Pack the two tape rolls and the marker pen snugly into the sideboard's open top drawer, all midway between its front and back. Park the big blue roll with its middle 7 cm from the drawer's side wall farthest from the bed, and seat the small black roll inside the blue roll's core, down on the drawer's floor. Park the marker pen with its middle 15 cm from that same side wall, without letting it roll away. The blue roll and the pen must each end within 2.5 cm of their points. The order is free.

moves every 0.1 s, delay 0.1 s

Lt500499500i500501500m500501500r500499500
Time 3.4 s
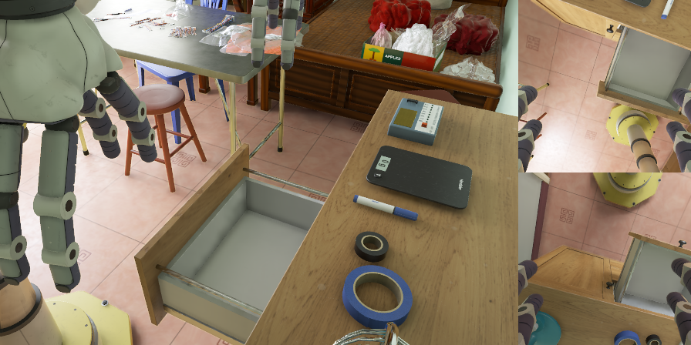C538 R447587349500600500516500599202t530383735i529616735m471616735r471384735e368522264 L512578474500600500484500401202t530617735i529383734m471383734r471617734e441496569

L500502501498500499500t500488500i500512500m500512500r500488500
L499506501495499497500i500512500m500512500r500488500
L499512502491498495500t500490500i500511500m500511500r500489500
L499517503488498494500t500494500i500511500m500511500r500489500
L499520503486498493500t500495500i500511500m500511500r500489500
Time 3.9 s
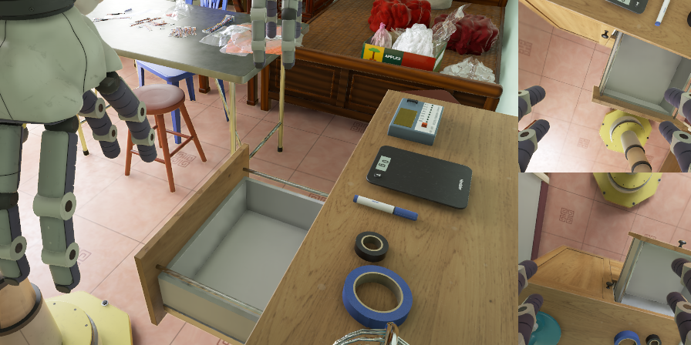C538 R447587349500600500516500599202t530383735i529616735m471616735r471384735e367522264 L512583475507599488486489402179t530603735i529398735m471398735r471602735e439507581

L499519502485497493500t500494500i500511500m500511500r500489500
L499517501486497494500t500493500i500511500m500511500r500489500
L500513501490497496500t500492500i500511500m500511500r500489500
L500510499494497498500t500492500i500511500m500511500r500489500
L500507499495498499500t500492500i500511500m500511500r500489500
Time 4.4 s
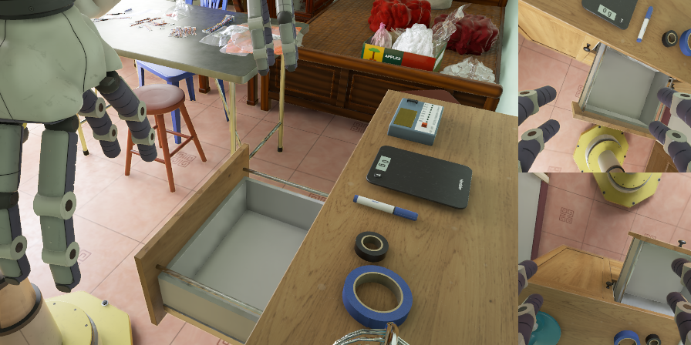C538 R447587349500600500516500599202t530383735i529616735m471616735r471384735e367522264 L512591474518593468490469405150t530591735i529416735m471416735r471584735e437535600

L500507500495498498500t500492500i500512500m500512500r500489500
L500509501495498498500t500491500i500512500m500512500r500488500e498528510
L500509500495498499500t500491500i500512500m500512500r500488500e495521509
L500507499495497499500t500490500i500512500m500512500r500488500e493516508
L500509497495496499500t500490500i500512500m500512500r500488500e492511507
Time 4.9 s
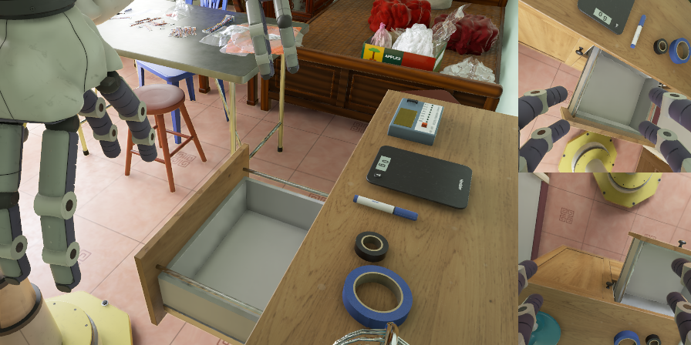C538 R447587349500600500516500599202t530383735i529616735m471616735r471384735e367522264 L513595473522588459493459409118t530577735i529434735m471434735r471566735e435551605

L501510497495496499500t500490500i500512500m500512500r500488500e488502507
L501509497495496499500t500490500i500512500m500512500r500488500e484494507
L501509497494495500500t500489500i500512500m500512500r500488500e484491505
L505512491493491503500t500488500i500512500m500512500r500488500e496499501
L509514484493488505500t500488500i500505500m500505500r500490500
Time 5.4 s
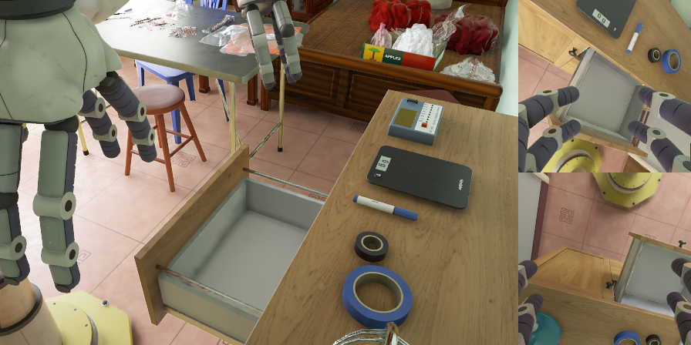C538 R447586349500600500516500599202t530383735i529616735m471616735r471384735e368522264 L514600470526584452503449414083t530560735i529452735m471452735r471548735e430550608

L508511484497491505500t500488500i500506500m500506500r500494500
L504505489500494503500t500487500i500504500m500504500r500497500
L503502492501496502500t500497499i500505499m500505499r500496499
L503501492501498502500t500490497i500518496m500518496r500483496e529542489
L504502492501497503500t500496499i500505499m500505499r500495499e535561483
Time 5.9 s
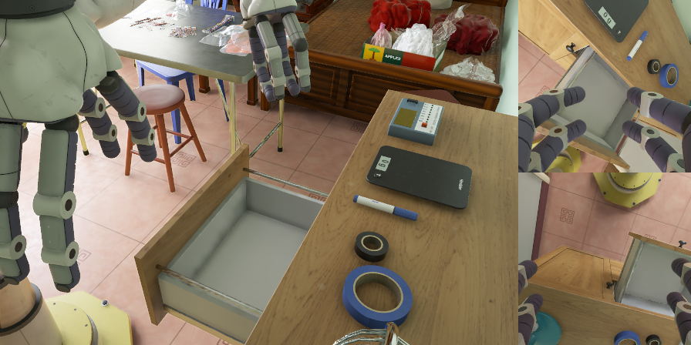C538 R447586349500600500516500599202t530383735i529616735m471616735r471384735e368522264 L517603464526584453517448416063t530547734i529459734m471459734r471541734e439559605

L505503494501496503500t500487498i500513497m500513497r500487497e537566478
L504504495501496503500t500501501i500494501m500494501r500506501e535563473
L504503494501497503500t500502501i500491502m500491502r500509502e534560469
L505504491502496504500
L505504488504495504500t500501501
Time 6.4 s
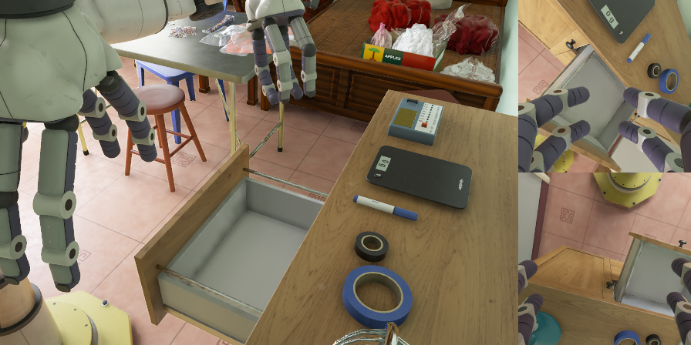C538 R447587349500600500516500599202t530383735i529616735m471616735r471384735e368522264 L519605460524586455527450418056t530541734i529460734m471460734r471539734e459593591

L505502487504496504500
L505502487504496504500
L507503487504495504500
L508503484505494505500
L511504476506492507500
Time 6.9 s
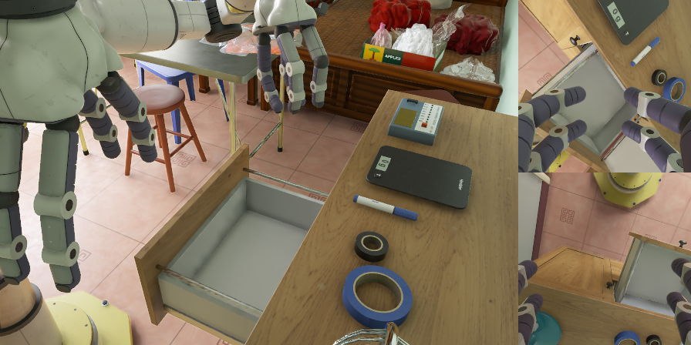C538 R447587349500600500516500599202t530383735i529616735m471616735r471384735e368522264 L522606454521590462537457418057t530541735i529458735m471458735r471541735e471601577

L515506469507490508500
L517508463509489508500
L518509460510488508500e534494434
L521512456510487507500e528482443
L523514452509487506500e524473447
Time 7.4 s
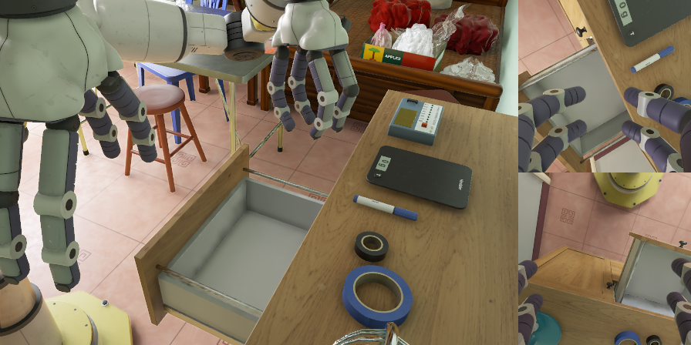C538 R447586349500600500516500599202t530383735i529616735m471616735r471384735e368522265 L531611436510597479560477423058t530541735i529458735m471458735r471541735e490603545

L523516452508488505500e519469454
L523518452506488504500e515466458
L523520453505488502500e511467462
L523521455503489500500e508467465
L523522455502489499500e505467467
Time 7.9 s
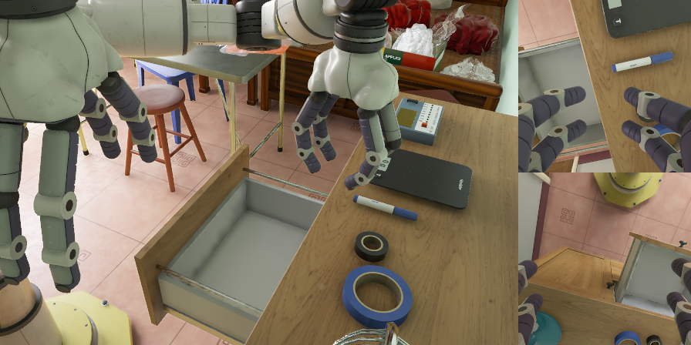C538 R447587349500600500516500599202t530383735i529616735m471616735r471384735e368522264 L543621410500600497578498437058t530541735i529458735m471458735r471541735e501585515

L523523456501489499500e503469466
L522524458500490498500e501482466
L520523461498492498500
L515518470498494497500
L511514480498495497500
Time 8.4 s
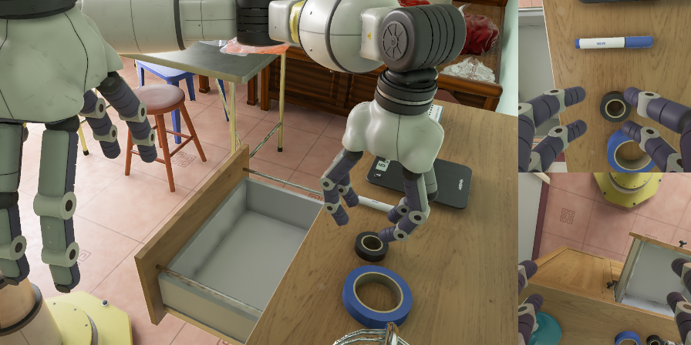C538 R447587349500600500516500599202t530383735i529616735m471616735r471384735e368522264 L555633387497600502588503453058t530541735i529458735m471458735r471541735e502573487

L506507489
L503503497
hold
hold
hold
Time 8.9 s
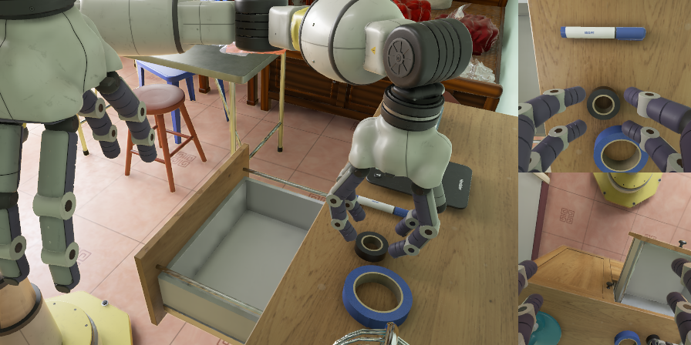C538 R447587349500600500516500599202t530383735i529616735m471616735r471384735e368522264 L556635384500600500589500455058t530541735i529458735m471458735r471541735e502574486

hold
L500506499
L499511499
L499515500
L500515500
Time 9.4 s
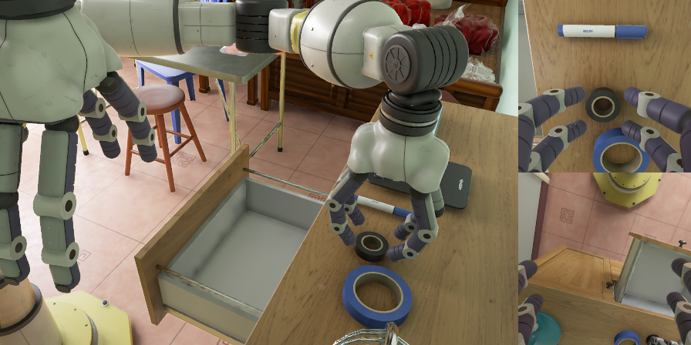C538 R447587349500600500516500599202t530383735i529616735m471616735r471384735e368522264 L556638384500600500589500455058t530541735i529458735m471458735r471541735e502575486

L500513500
L499510499
L499506499
L500502500
hold
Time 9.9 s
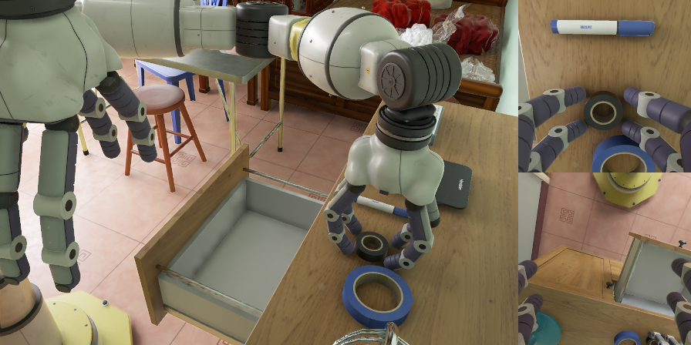C538 R447587349500600500516500599202t530383735i529616735m471616735r471384735e368522264 L556644383500600500589500455058t530541735i529458735m471458735r471541734e502578487

hold
Lt500495500i500505500m500505500r500495500
hold
Lt500495500i500505500m500505500r500495500
Lt500495500i500505500m500505500r500495500
Lt500495500i500505500m500505500r500495500
Lt500495500i500505500m500505500r500495500
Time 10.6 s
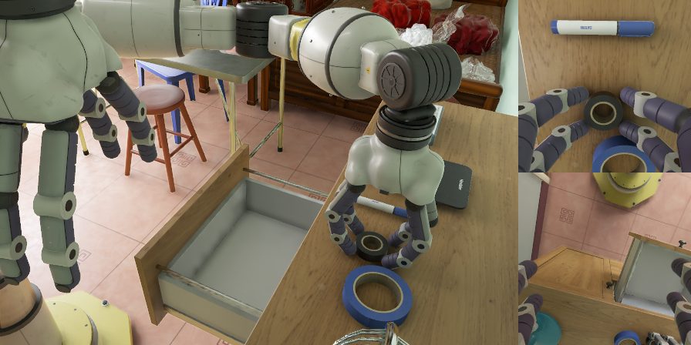C538 R447587349500600500516500599202t530383735i529616735m471616735r471384735e368522264 L556644384500600500589500455044t530534735i529464734m471465735r471535734e502579487

Lt500495500i500505500m500505500r500495500
Lt500495500i500505500m500505500r500495500
Lt500495500i500505500m500505500r500495500
Lt500501500i500505500m500499500r500495500
Lt500498499i500502499m500503499r500498499
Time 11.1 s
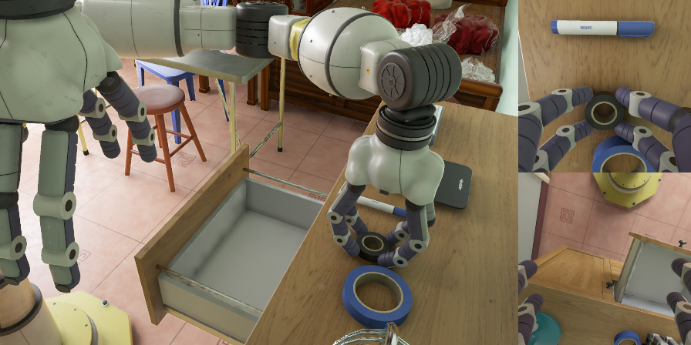C538 R447587349500600500516500599202t530383735i529616735m471616735r471384735e368522264 L556644384500600500589500455033t530528735i529470735m471470735r471529735e502579487

Lt500495498i500507498m500508498r500494498
Lt500490497i500512496m500514496r500489496
Lt500490497i500513496m500514496r500488496
L500498500r500488496
L500494500
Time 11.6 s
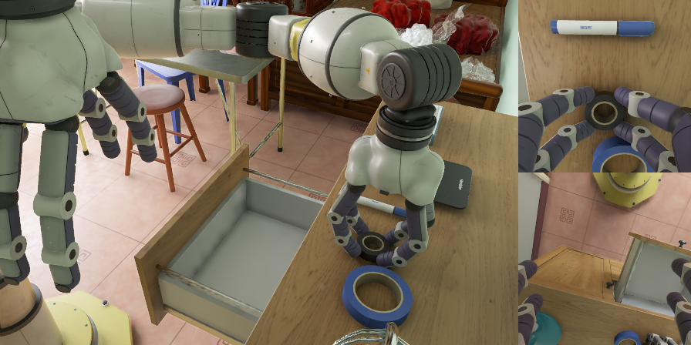C538 R447587349500600500516500599202t530383735i529616735m471616735r471384735e368522264 L556644384500600500589500455029t530527734i529472734m471473734r471527734e502578487

L499486500
L496478500
L485477502
L468484506
L456493509
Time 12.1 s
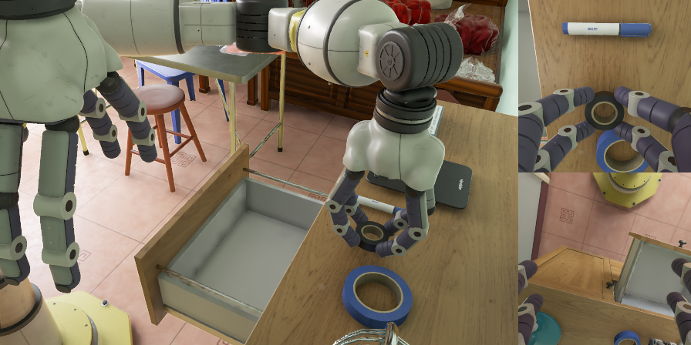C538 R447587349500600500516500599202t530383735i529616735m471616735r471384735e367522264 L551635384500600499589499455029t530526734i529472734m471473734r471527734e503575491

L450498509
L448500509
L447501509e500489521
L449501510e499486518
L449500510e499495514
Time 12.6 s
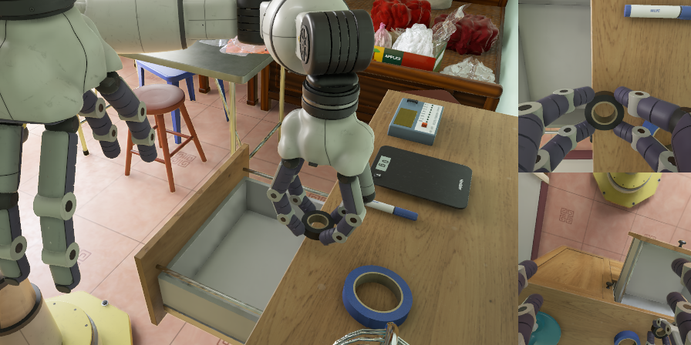C538 R447587349500600500516500599202t530383735i529616735m471616735r471384735e367522264 L526634388503600499589497455029t530526734i529472734m471473734r471527734e502574503

L449504509
L450509508
L456520506
L467534503
L479547499
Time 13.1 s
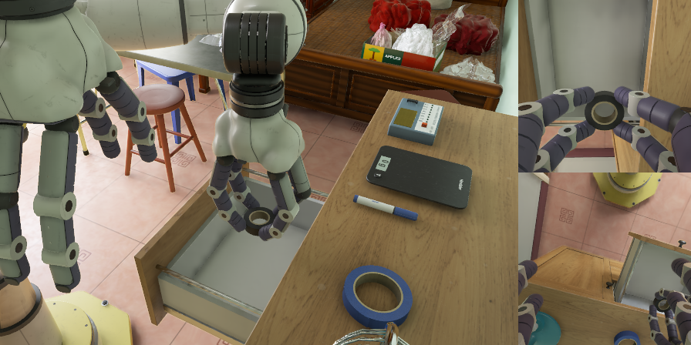C538 R447586349500600500516500599202t530383735i529616735m471616735r471384735e368522264 L498640393503600499589497455029t530526734i529472734m471473734r471527734e502577510

L490552496
L496552495
L497553496e499522499
L498551496
L499546496
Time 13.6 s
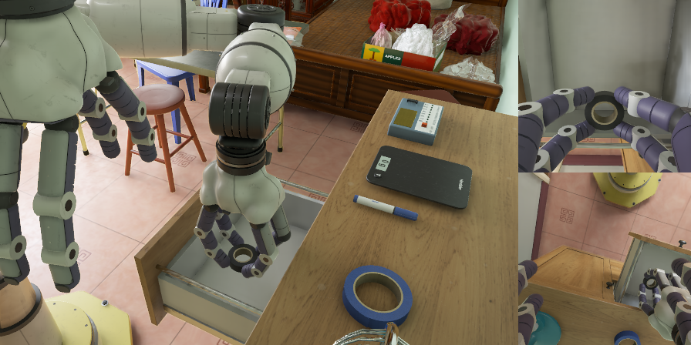C538 R447586349500600500516500599202t530383735i529616735m471616735r471384735e367523264 L493665391500600501589500455029t530526734i529472734m471473734r471527734e502588508

L502539495
L503538495
L503536495e496523498
L503534496e495524498
L503529497
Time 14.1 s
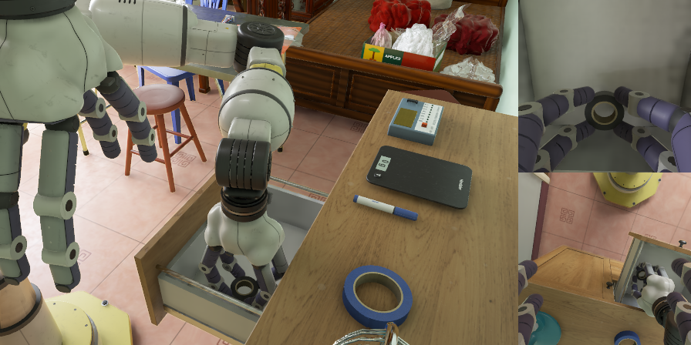C538 R447587349500600500516500599202t530383735i529616735m471616735r471384735e368522264 L494690388499600501589501455029t530526734i529472734m471473734r471527734e500602505

L502522498
L501516500
L500510500
L500507500
hold
